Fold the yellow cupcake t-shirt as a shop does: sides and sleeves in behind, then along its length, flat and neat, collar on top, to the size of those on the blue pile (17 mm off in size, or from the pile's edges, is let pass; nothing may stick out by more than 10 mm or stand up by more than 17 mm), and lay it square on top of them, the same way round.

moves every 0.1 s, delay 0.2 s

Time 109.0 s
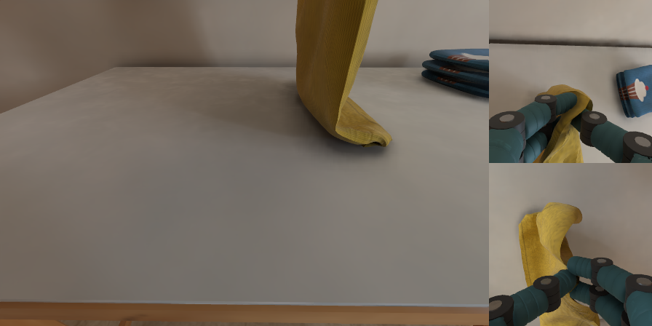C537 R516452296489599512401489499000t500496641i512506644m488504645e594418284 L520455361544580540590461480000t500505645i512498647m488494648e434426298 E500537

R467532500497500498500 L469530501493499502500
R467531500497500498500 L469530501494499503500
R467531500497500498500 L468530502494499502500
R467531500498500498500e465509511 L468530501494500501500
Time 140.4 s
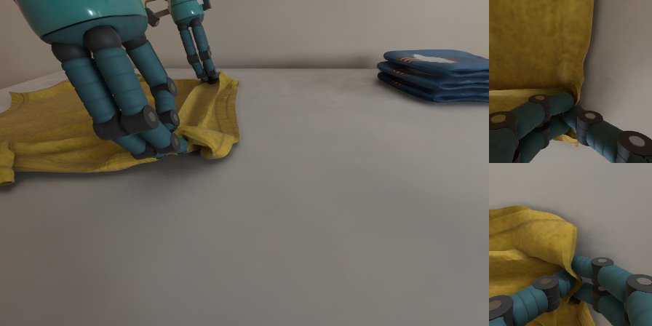C537 R481526292524597500500500400000t500496641i512506645m488507645e539448302 L482526361525597500501500600000t500503645i512494645m488493647e422462303 E500537

L503501501
hold
hold
hold
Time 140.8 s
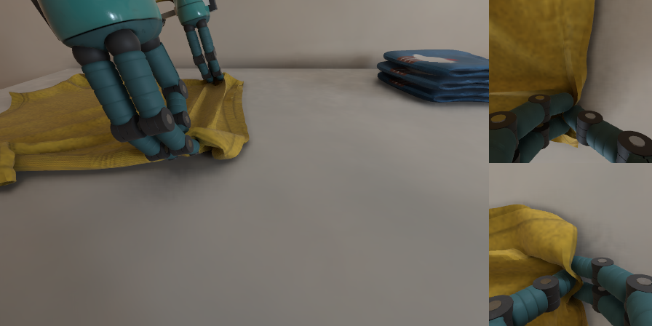C537 R483526292524597500500500400000t500496641i512506645m488507645e540448302 L483527362525597500501500600000t500503645i512494645m488493647e424463303 E500537

hold
R500499500500500498500 Lt500473481i500519489m500523487
R500498500500500496500 L500499501t500487490i500508495m500511493
R499497500500500495500 L500499502t500510498i500491500m500494498
R499496500500500495500 L500499502t500521500i500483501m500485500
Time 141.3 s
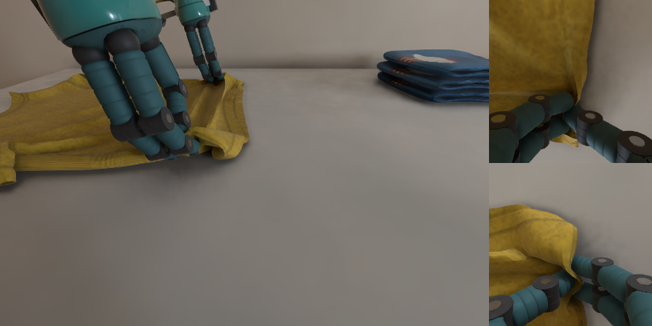C537 R483526292525597500499500400000t500496641i512506645m488507645e540448302 L484527362525597500501500600000t500503645i512494645m488493647e424463303 E500537

R499495500500500494500 L500499502t500523501i500481502m500483501
R500495500500500493500 L500499503t500515502i500487502
R499496500500500493500 L500499503t500505501i500496501m500495501
R499496500500500493500 L500499502m500499500
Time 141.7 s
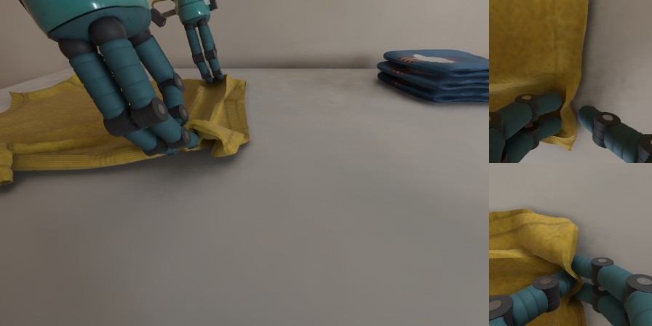C537 R483524292533594500499500400000t500496641i512506645m488507645e535448301 L484526362525597500501500600021t500519645i512481646m488482646e424463304 E500537

R499495500500500494500 L500500502
R500496500500500494500 L500500502
R500497500500500495500 L501499502
R499497500500500496500 L501499502
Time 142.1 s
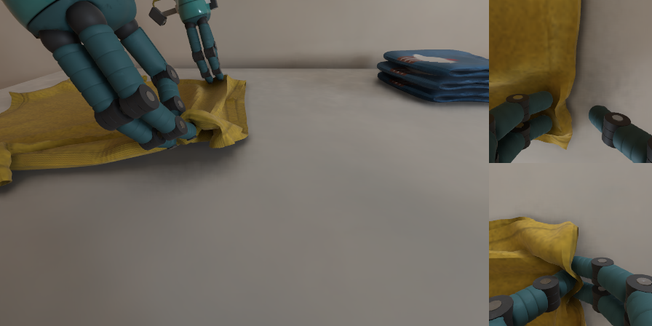C537 R483522292542591500499500400000t500496641i512506645m488507645e530447299 L484526364525597500501500600031t500524646i512477647m488477647e426463304 E500537

R500498500500500497500
hold
hold
L499492501t500502500i500498500m500498500
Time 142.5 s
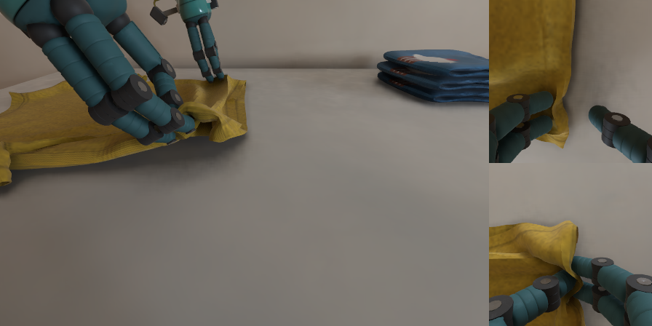C537 R483521292548588500499500400000t500496641i512506645m488507645e526447298 L484526364525597500501500600030t500524646i512477647m488477646e427463304 E500537

L498483503t500503500i500497500m500497500
L496476502
L495474499
L492472497
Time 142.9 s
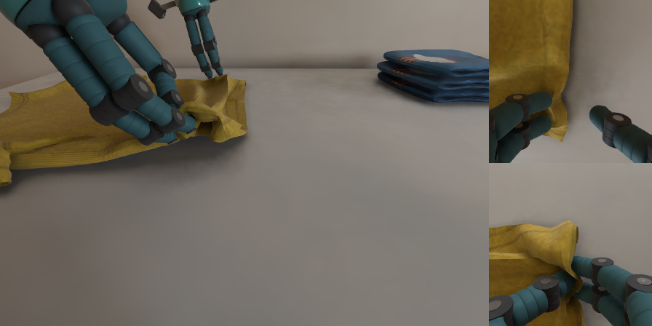C537 R483521292548588500499500400000t500496641i512506645m488507645e526447297 L483522365525597500501500600033t500526646i512476647m488476646e427461304 E500537

L490471496
L488472493
L487475491
L486479491
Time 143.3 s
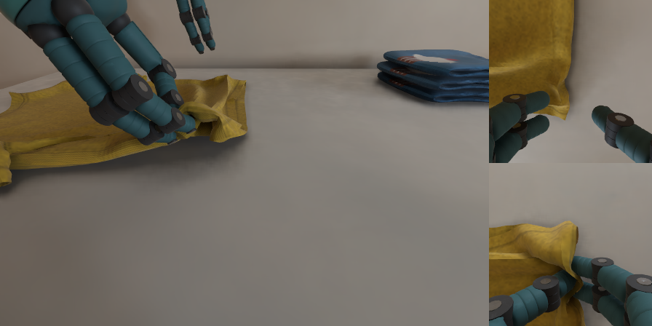C537 R483521292548588500499500400000t500496641i512506645m488507645e526447298 L480510364525597500501500600036t500527646i512474647m488474646e423455303 E500537

L488483492
L493490495
hold
hold
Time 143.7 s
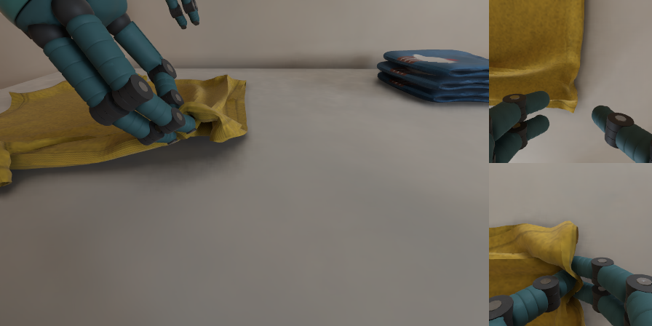C537 R483521292548588500499500400000t500496641i512506645m488507645e526447298 L474501360525597500501500600036t500527646i512474647m488474646e416450301 E500537

hold
R498502501501499503500
R497504503502499506500
R497505504503499507500
R498505503504499508500
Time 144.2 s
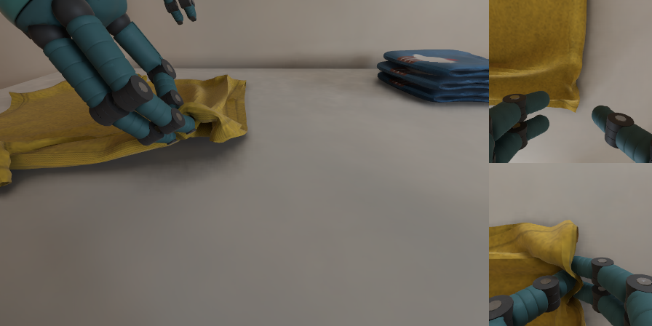C537 R483521292547588500500501400000t500496641i512506645m488507645e527447298 L474500360525597500501500600036t500527646i512474647m488474646e415449300 E500537

R498506503504498510500e513494504
R497506503504498511500e514494504
R498506502504499511500e516499505
R498506501504499511500
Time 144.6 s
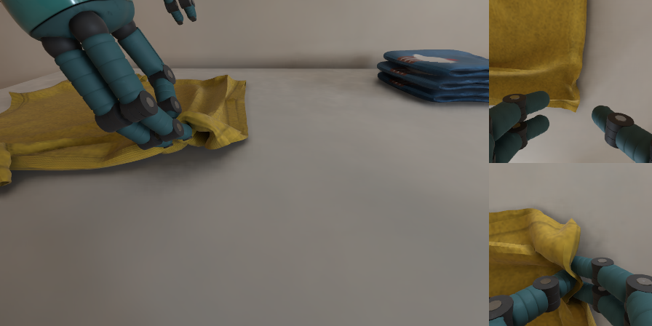C537 R481524294535593506501506400000t500496641i512506645m488507645e532446299 L474500360525597500501500600036t500527646i512474647m488474646e415449300 E500537

R499506501503499510500
R500505501502499510500
R500504501502500508500
R500503500502500506500
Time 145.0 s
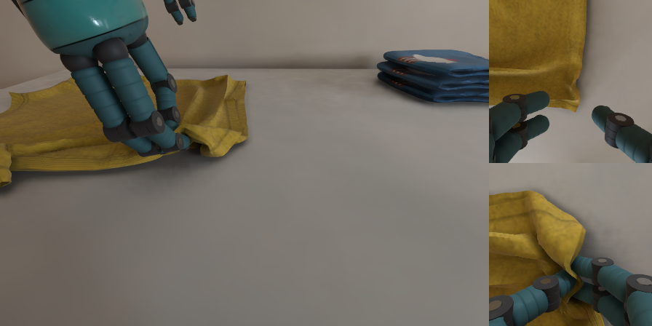C537 R480527294520597512502512401000t500496641i512506645m488507645e538446301 L474500360525597500501500600036t500527646i512474647m488474646e415449300 E500537

R500502500501500504500
hold
hold
hold
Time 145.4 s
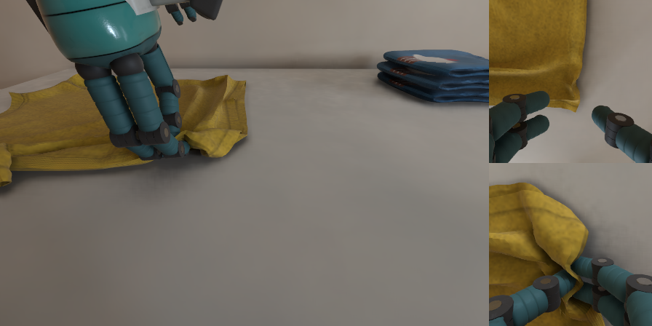C537 R480528295510598515501515401000t500496641i512506645m488507645e543447303 L474500360525597500501500600036t500527646i512474647m488474646e415449300 E500537

R500500499t500518489i500484491m500484491
Rt500504497i500496497m500496497
R500499498t500487503i500511501m500511501
R500499497t500480504i500516502m500516502
R500499497t500478504i500518502m500517502
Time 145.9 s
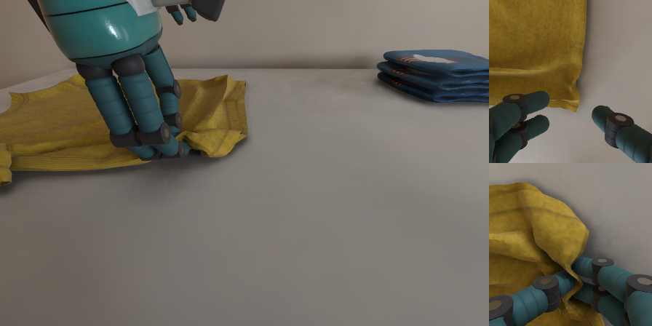C537 R480528294510598514501514401000t500496641i512507645m488507645e544447303 L474500360525597500501500600036t500527646i512474647m488474646e415449300 E500537

R500500497t500488502i500510501m500510501
R500500497t500496500i500504500m500504500
R500500497
R499499497t500501500i500499500
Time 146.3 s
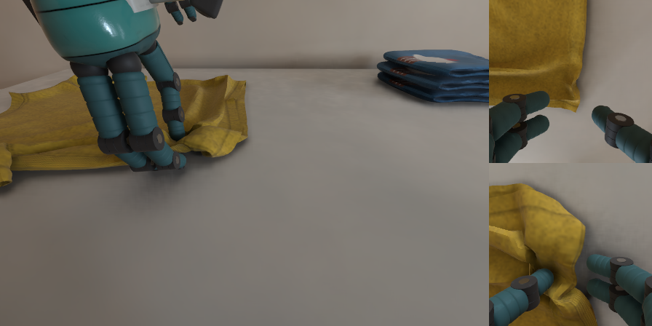C537 R480527293510598514501514401031t500475645i512523647m488523646e543447303 L474500360525597500501500600036t500527646i512474647m488474646e415449300 E500537

hold
R500499498
hold
R500500499
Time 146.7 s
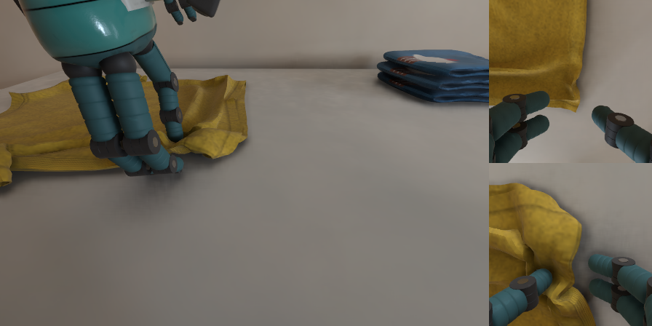C537 R480527292510598514501514401031t500476645i512523646m488523646e543446302 L474500360525597500501500600036t500527646i512474647m488474646e415449300 E500537

hold
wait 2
R500497498t500497500i500503500m500503500 L493495495500500502500t500507500i500493500m500493500
R501493497 L486490490500500503500
R501491496 L482487487500500504500
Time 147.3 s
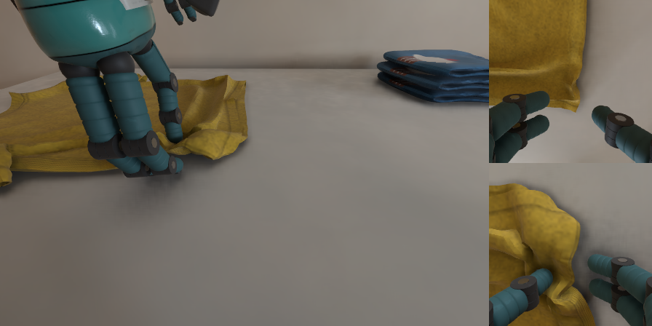C537 R480527292510598514501514401030t500476645i512523646m488523646e543446302 L474500360525597500501500600036t500527646i512474647m488474646e415449300 E500537

R500491495m500501500 L480487485500500504500
R501490495 L478486483500500505500
R501490496 L477485482500500505500e480486487
R502490498500500501500e504491499 L476486480500500506500e479484486
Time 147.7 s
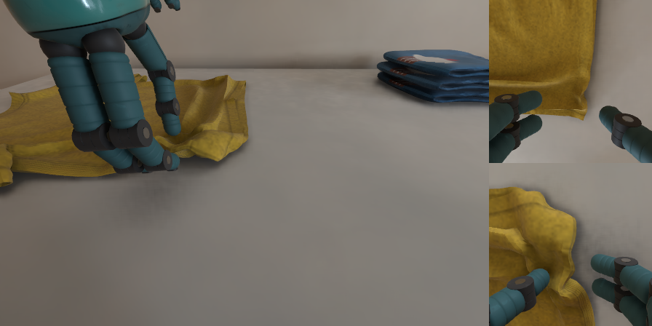C537 R480523289510598514501514401036t500473645i512526647m488526646e543444302 L465494354518598500501500600050t500534646i512467647m488467647e406444296 E500537

R503490499499500501500 L475487477500500506500e480487485
R504489500498500502500 L475487476500500506500
R505491500498500503500 L475488475499500507500
R507491500498500504500 L475489473499500507500
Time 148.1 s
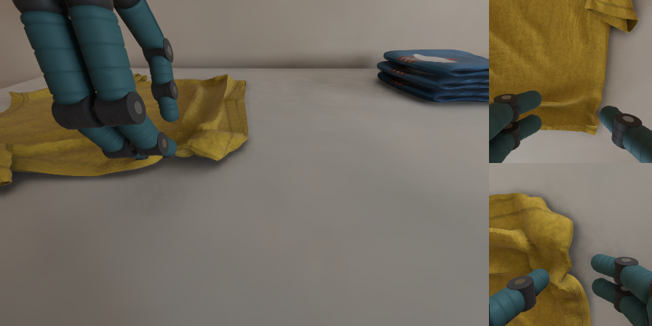C537 R481519289509599514501514401036t500473645i512526647m488526646e545441302 L456489346511599501501499600050t500534646i512467647m488467647e399440291 E500537

R508490500497500504500 L475491471499500507500
R509490501497500503500 L476493471500500507500
R511491501497500503500 L477494471500500507500
R512492501497500504500 L478496471499500507500
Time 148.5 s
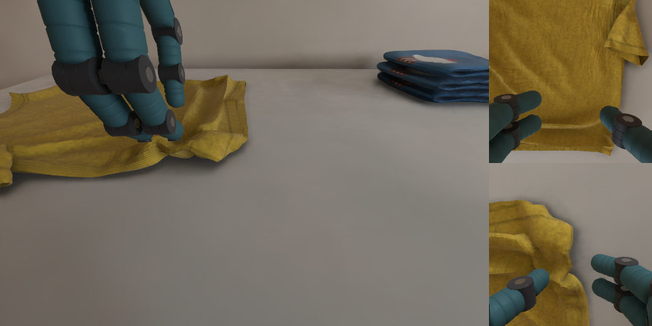C537 R483515289503599511500511401036t500473645i512526647m488526646e552440302 L445484334501600500501500600050t500534646i512467647m488467647e390436283 E500537

R513493501497500504500 L480498470499500507500
R514493502498500503500 L482500470499500507500
R514493502498500503500 L483501471500500507500
R515495502498500503500 L484502472500500507500
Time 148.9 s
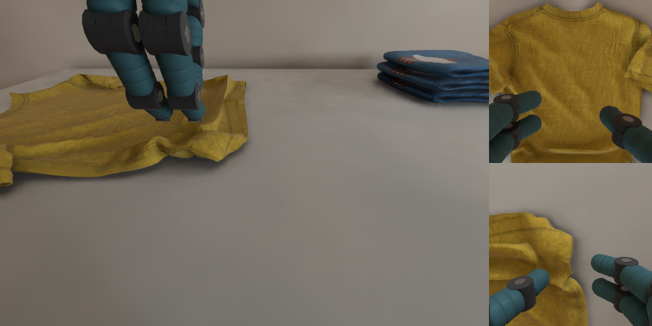C537 R488511289498600506500506400036t500473645i512526647m488526646e562439302 L435483321490600501501499600050t500534646i512467647m488467647e383434274 E500537

R515496502498500502500 L486502473499500507500
R514496502498500502500 L488503474499500507500
R513497502498500502500 L489504475500500506500
R512498502498500502500 L491504478500500505500
